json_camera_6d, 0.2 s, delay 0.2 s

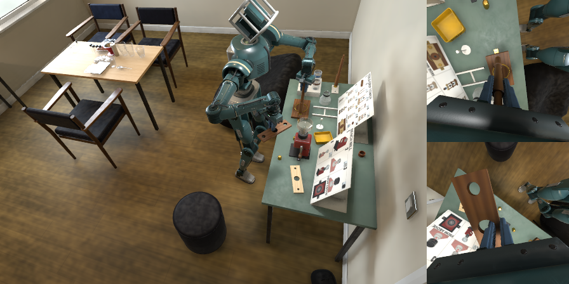R 328 -81 1501, 13 64 76, -51 -61 61, 11. L 605 -352 1800, 14 63 76, -70 -48 52, 19. Base. Camera 2224, -13 -64 -76
{"right": {"position": [0.328, -0.081, 1.501], "rotation": [-0.849, 0.467, -0.247, -0.512, -0.608, 0.607], "gripper": 0.011}, "left": {"position": [0.605, -0.352, 1.800], "rotation": [-0.697, 0.609, -0.379, -0.704, -0.479, 0.525], "gripper": 0.019}, "base": [0.000, 0.000, 0.000]}

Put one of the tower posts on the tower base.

{"right": {"position": [0.328, -0.081, 1.500], "rotation": [-0.849, 0.467, -0.247, -0.512, -0.607, 0.608], "gripper": 0.000}, "left": {"position": [0.606, -0.348, 1.804], "rotation": [-0.697, 0.609, -0.378, -0.704, -0.479, 0.525], "gripper": 0.000}, "base": [0.000, 0.000, 0.000]}
